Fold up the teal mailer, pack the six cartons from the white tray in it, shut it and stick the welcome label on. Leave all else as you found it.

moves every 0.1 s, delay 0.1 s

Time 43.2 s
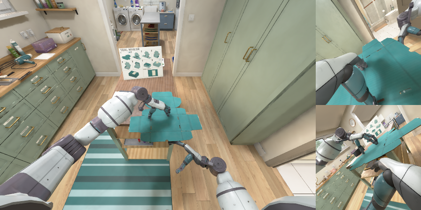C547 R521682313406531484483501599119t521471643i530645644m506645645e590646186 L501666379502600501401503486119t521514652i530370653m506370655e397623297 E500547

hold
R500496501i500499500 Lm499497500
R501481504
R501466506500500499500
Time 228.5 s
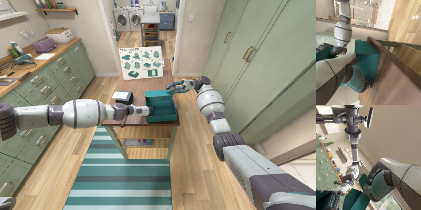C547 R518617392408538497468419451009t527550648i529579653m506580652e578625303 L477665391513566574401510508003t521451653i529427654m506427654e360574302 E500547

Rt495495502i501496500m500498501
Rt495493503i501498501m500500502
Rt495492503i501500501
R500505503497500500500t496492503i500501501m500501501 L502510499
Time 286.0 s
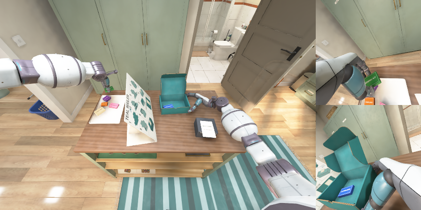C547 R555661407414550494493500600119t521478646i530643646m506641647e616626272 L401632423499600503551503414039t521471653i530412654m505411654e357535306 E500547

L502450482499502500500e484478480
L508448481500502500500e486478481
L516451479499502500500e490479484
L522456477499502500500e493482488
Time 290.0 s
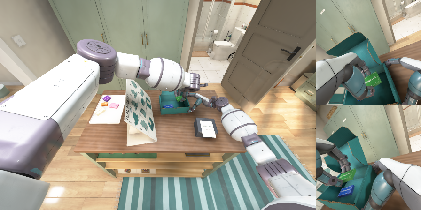C547 R555661407414550494493500600119t521478646i530643646m506641647e616627272 L541643402500600502528502404039t522471653i530412654m506411654e446544343 E500547

L500512500
L499531500
L498546499e507528498
L498546500e508527497
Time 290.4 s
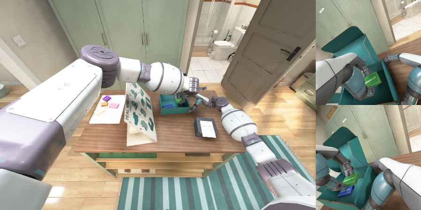C547 R555662407414550494493500600119t521478646i530643646m506641647e616627272 L540654402499600502528502404039t522471653i530412654m506411654e447552343 E500547

Rt501509503 L499536500e507521497
L499527500e506517497
L500517499e504511498
L500507500
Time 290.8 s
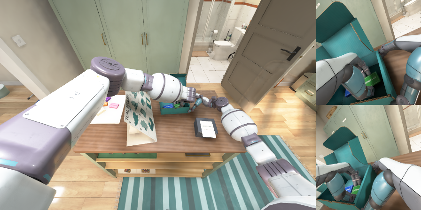C547 R555661407414550494493500600119t521478646i530643646m506641647e616627272 L540666402499600502528502404039t522471653i530412654m506411654e450559341 E500547

Lt500492499i499505499
Lt500494499i499504499m500503499
L499501500t500497500i500502500m500501500
Lt500499500i501500500m500501500
Rt503508503m499496501 Lt500501500i501500500m500499500
Li500499500
Lt500501500m500499500
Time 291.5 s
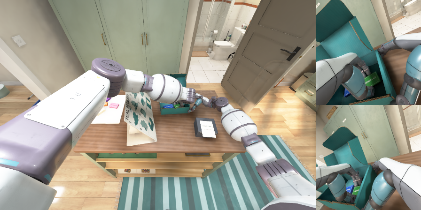C547 R555662407414550494493500600119t521478646i530643646m505641648e616627272 L540666402500600502528502404042t522472653i530410654m506410655e450559342 E500547

Lt500502500i500499500m500499500
Lt500505500i500496500m500496500
Lt500506500i500495500m500495500
Li500497500m500497500
Lt500505500i500501500
L500496499t500504500m500501500
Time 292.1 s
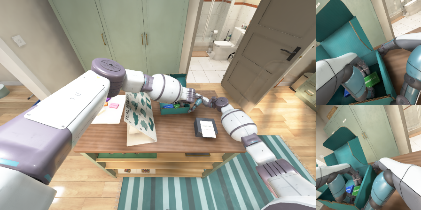C547 R555662407414550494493500600119t521478646i530643646m505640648e616627272 L540666402500600502528502404049t522475653i530405654m506405655e450559342 E500547

L500488499
L500476500
Rt500509503m500497501 L500466499e494477503
L500457497t500499500e492470504
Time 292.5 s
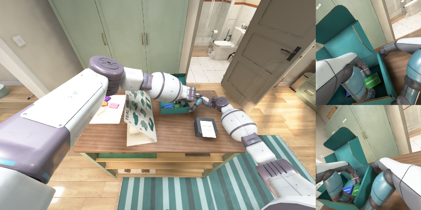C547 R555661407414550494493500600119t523477646i530642646m505640648e616627272 L540660402500600503529503404051t522479653i530407654m506406655e447554342 E500547

L499450493i500499500e488467503
L495449486499499500500e483467502
L491450478e479466500
L484454475e473467499
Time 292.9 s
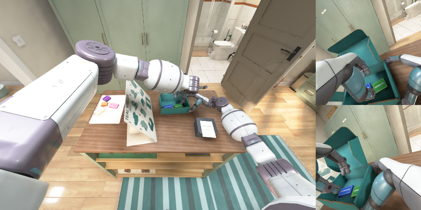C547 R555661407414550494493500600119t522478647i530642646m505640648e616627272 L539639398500600503529503404051t522478653i530407654m506406655e440540343 E500547

Rt499509502 L476456477e468469497
L469458483499501500500e462470495
L463459488e458470491
L459462493499502501500e455473489
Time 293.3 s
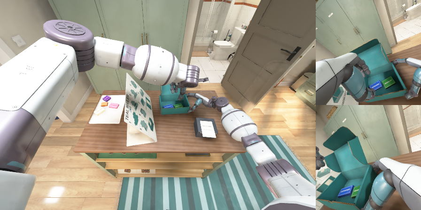C547 R555661407414550494493500600119t521478646i530642646m506641648e616627272 L528621389500600504528503404051t522478653i530407654m506406655e425527341 E500547

L457462496499503501500e453474486
L456465498498504500500t499501501i500499500m500499500e451477484
L455466500499505500500e450478481
L453468500499505500500e450481478
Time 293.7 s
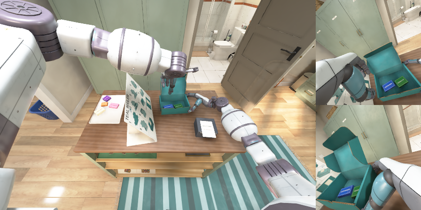C547 R555661407414550494493500600119t521479646i530643646m506641648e616627272 L513608388500600503525503403051t522478653i530406654m506406655e410519337 E500547

L452470500499505500500i500499500e450484475
L451471501499505500500t500501500m500499500e451486472
L450474501499505501500e451490470
L449476501499506500500i500499500m500499500e451493467
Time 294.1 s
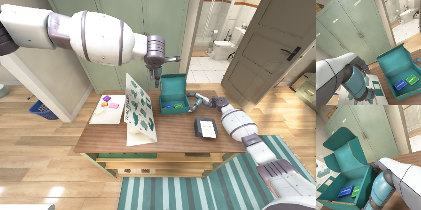C547 R555661407414550494493500600119t521479646i530643646m506641648e616627271 L493595388500600503517503402053t521479654i530405654m506405655e389512326 E500547

L448479501499506500500e452496465
L446482501500506500500t500501500i500499500m500499500e453498463
L446485501500506500500e456502463
L445489502499506500500i500499500m500499500e458506462
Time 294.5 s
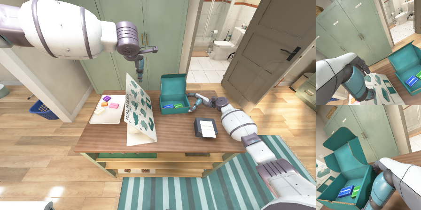C547 R555661407414550494493500600119t521479646i530643646m506641648e616627272 L469585389500600503507503400055t521480654i530404654m506404655e364510308 E500547

L445493504500506500500e461509462
L444498506500506500500t500501500i500499500m500499500e465511463
L445508506499506500500e469515466
L447514509500506500500e473517469
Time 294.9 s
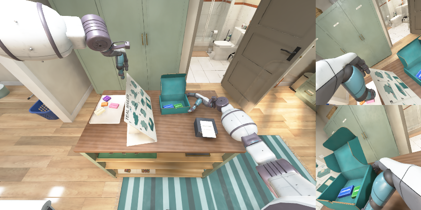C547 R555662407414550494493500600119t521479646i530643646m506641648e616627272 L446583391500600502498502400057t521481654i530404654m506403655e350515293 E500547

L450522511500506500500e478518474
L455531512500506500500e484519481
L461537513500505500500e488517486
L468543513500505500500
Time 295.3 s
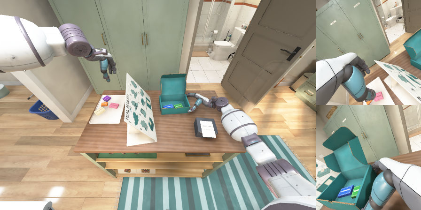C547 R555661407414550494493500600119t521479646i530643646m506641648e616627272 L428591395500600502490502401057t521481654i530403654m506403655e343521286 E500547

L474548513500505500500
L480550513501504500500
L484552512501503500500e502517507
L488554511501503500500e505516511
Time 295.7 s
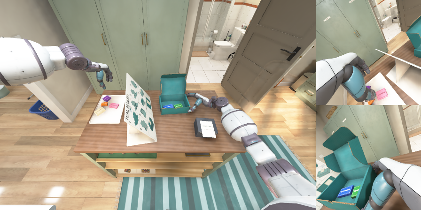C547 R555661407414550494493500600119t521479646i530643646m506641648e616627272 L416613401501600502483502402057t521481654i530403654m506403655e342530286 E500547

L491554510e507518513
L493554508501501500500e508520513
L495555507e509521514
L497553505
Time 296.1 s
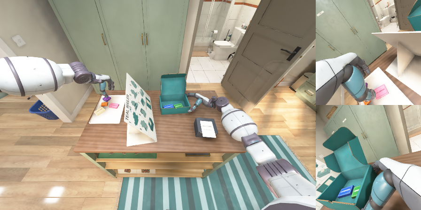C547 R555661407414550494493500600119t521479646i530643646m506641648e616626272 L412636405501600502480502402057t521481654i530403654m506403655e345538292 E500547

L499548503
L500533502
L501516500
hold
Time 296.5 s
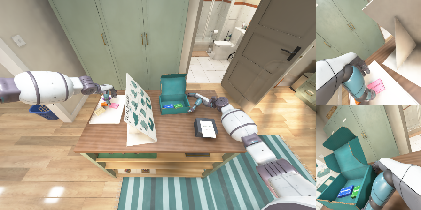C547 R555661407414550494493500600119t521479646i530643646m506641648e616627271 L411653406501600502480502402057t521481654i530403654m506403655e348545295 E500547

hold
hold
hold
L500513500
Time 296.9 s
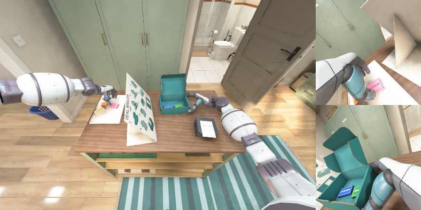C547 R555661407414550494493500600119t521479646i530643646m506641648e616627272 L411653406501600503480503402057t521481654i530403654m506403655e348545295 E500547

L500524500
L500529499e506512507
L499522500
L499517500
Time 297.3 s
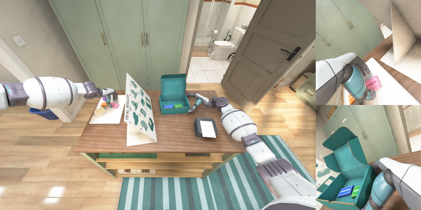C547 R555661407414550494493500600119t521479646i530643646m506641648e616627272 L411662406501600502480502402058t521481654i530403654m506403655e350549297 E500547

L500513500
L501508500
L500503500
hold
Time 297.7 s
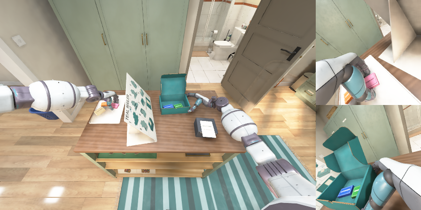C547 R555661407414550494493500600119t521479646i530643646m506641648e616627272 L411666406501600502480503402058t521481654i530403654m506403655e350551298 E500547

hold
Lt501499499
Lt501498500i500502500m500502500
Lt501494500i500505500m500506500
Lt501491500i500508500m500509500
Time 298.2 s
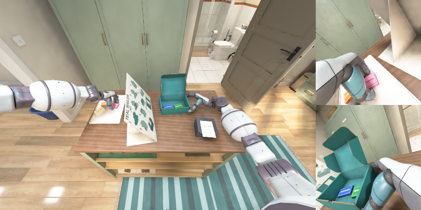C547 R555661407414550494493500600119t521479646i530643646m506641648e616627272 L411666406501600502480502402056t521481653i530404654m506404655e350551298 E500547

Lt501488500i500510500m500511500
Lt501489500i500505500m500506500
Lt500496500i500505500m500505500
Rt499509503 Li500501500m500501499
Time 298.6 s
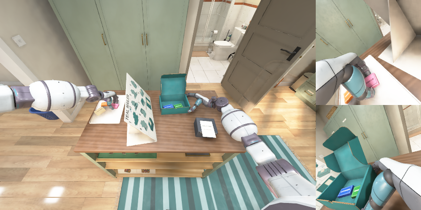C547 R555661407414550494493500600119t521479646i530643646m506641648e616627272 L411666406501600502480502402042t521475654i530413655m506413655e350551298 E500547

Lt501493498i499504499m500503498
Lt501488497i499506498m500504498
hold
Lt501487498i500507499m500504499
hold
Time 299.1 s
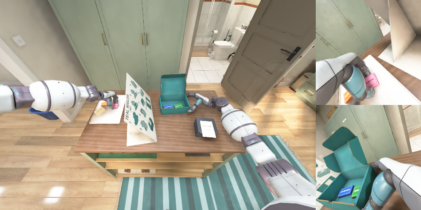C547 R555661407414550494493500600119t520478646i530643646m506641648e616627272 L411666406501600502480502402040t521474653i529414654m506414654e350551298 E500547

hold
Rt501509503 L499496500
L499489500
L500476501
